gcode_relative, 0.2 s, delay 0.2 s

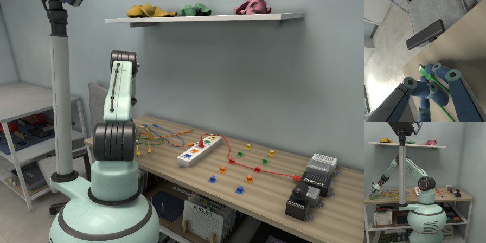R 325 573 38, -23 61 -76, 28 -71 -65, 22, tips 0 29 103, 10 2 147, -17 7 149. Base. Camera -478 -604 622, 73 57 -37, 60 -80 -3

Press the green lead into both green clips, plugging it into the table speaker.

G91 G1 X0.0 Y0.0 Z0.0 A0.0 B0.0 C0.0 S7.2
